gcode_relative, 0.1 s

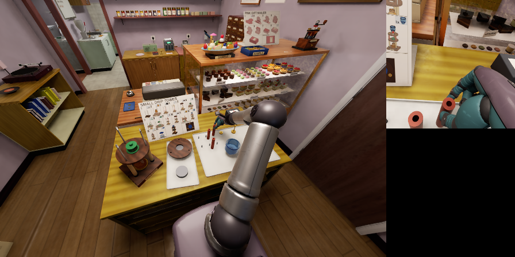R 645 -242 108, 16 38 -91, 92 -39 0, 7, tips 15 31 124, 15 62 125, 6 44 70, -10 40 61, -21 39 55. Base. Camera 21 127 775, 68 -22 -70, -30 -95 0

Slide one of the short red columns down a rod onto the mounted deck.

G91 G1 X-0.3 Y2.1 Z16.9 A-0.8 B0.2 C0.0 S0.0
M100 (index) -0.5 -1.2 0.3
M100 (middle) 0.0 0.1 -1.7
M100 (ring) 0.1 0.0 -1.2
